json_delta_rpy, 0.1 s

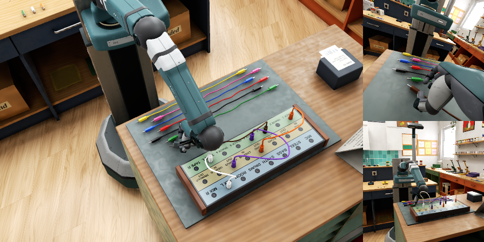R 565 51 35, -11 -36 -93, -96 29 0, 12, tips 17 28 107, 18 66 108, 6 44 74. Base. Camera 1245 -135 1147, -56 16 -81, 38 92 -7

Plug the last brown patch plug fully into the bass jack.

{"arm": {"position": {"x": -0.9, "y": -1.7, "z": -8.7}}}
